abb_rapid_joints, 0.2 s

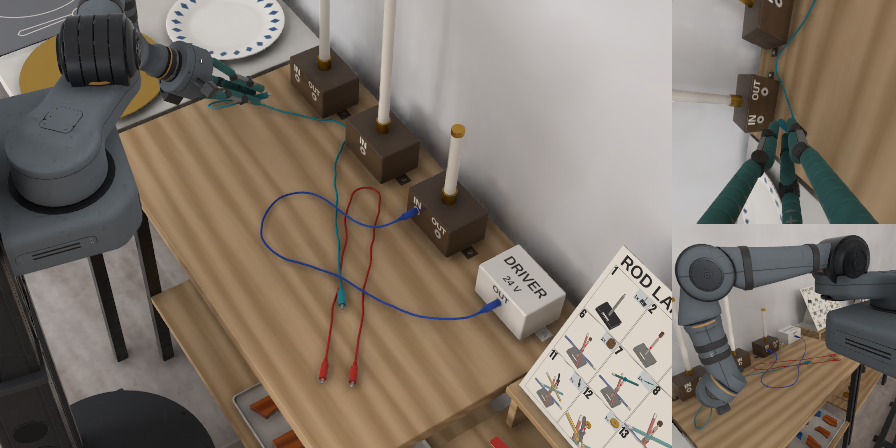R joints -51 -24 84 105 84 -64 -121, 467 403 65, 78 2 -62, -29 -87 -40, 15. Torso joints 893. Base. Camera 46 -1121 1523, 24 60 -76, 93 -36 1
MoveAbsJ [-50.7,-24.0,84.4,104.9,84.4,-64.3,-121.1], vmax, fine, tool0;
g_MoveTo 15.1;
Set_torso [892.6];
Set_base [0.0,0.0,0.0];

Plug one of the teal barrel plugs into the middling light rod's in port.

MoveAbsJ [-46.9,-24.5,85.7,102.5,74.7,-65.6,-122.8], vmax, fine, tool0;
g_MoveTo 0.3;
Set_base [0.0,-0.2,0.0];
